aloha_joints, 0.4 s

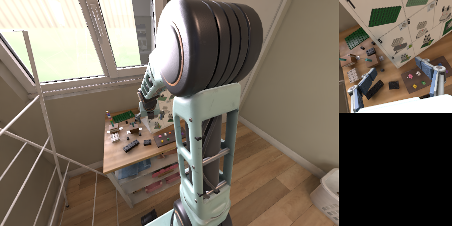R joints -1 9 0 119 -12 25 20, 543 -18 131, 46 -8 -89, -18 -98 0, 123. Torso joints 146. Base. Camera -1 99 597, 72 -33 -60, -42 -91 0
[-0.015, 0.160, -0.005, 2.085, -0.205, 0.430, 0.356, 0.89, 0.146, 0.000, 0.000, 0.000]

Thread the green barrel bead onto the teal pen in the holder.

[0.329, 0.103, 0.159, 2.231, 0.304, 0.357, -0.515, 0.45, 0.146, 0.000, 0.000, 0.000]
